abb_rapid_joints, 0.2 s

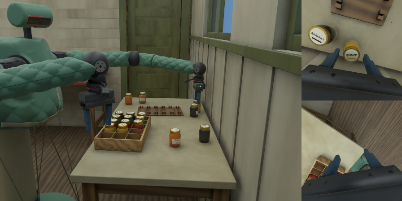R joints 94 81 -84 121 -84 98 -100, 598 -482 210, 0 1 -100, -64 -77 0, 70. L joints 90 41 -95 67 -88 86 -147, 973 391 84, -1 0 -100, -14 99 0, 70. Torso joints 606. Base. Camera 893 -1302 526, -13 96 -26, 99 14 0
T_ROB_R: MoveAbsJ [93.9,81.5,-83.7,121.2,-84.2,97.9,-100.3], vmax, fine, tool0;
T_ROB_R: g_MoveTo 70.1;
T_ROB_L: MoveAbsJ [90.4,41.4,-94.8,67.0,-87.8,86.1,-146.6], vmax, fine, tool0;
T_ROB_L: g_MoveTo 70.3;
Set_torso [606.1];
Set_base [0.0,0.0,0.0];

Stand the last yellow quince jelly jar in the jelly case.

T_ROB_R: MoveAbsJ [93.9,81.6,-83.7,121.3,-84.2,97.8,-100.3], vmax, fine, tool0;
T_ROB_L: MoveAbsJ [90.0,41.5,-94.9,67.1,-88.0,85.7,-146.6], vmax, fine, tool0;
